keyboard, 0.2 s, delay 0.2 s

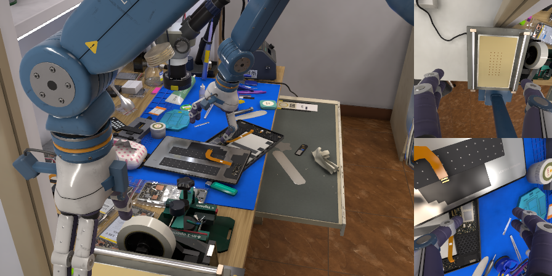R 13 615 1056, -24 95 18, -76 -30 57, 84, tips 0 -44 146, 12 57 147, -12 57 147. L -127 398 392, 0 100 0, 23 0 97, 126, tips 0 75 145, 12 -74 147, -12 -74 147. Camera 1413, 0 52 85, 100 0 0

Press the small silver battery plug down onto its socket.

R> a15 r8 w14 i2 e1 j3 z40 thumb 0 -3 -3
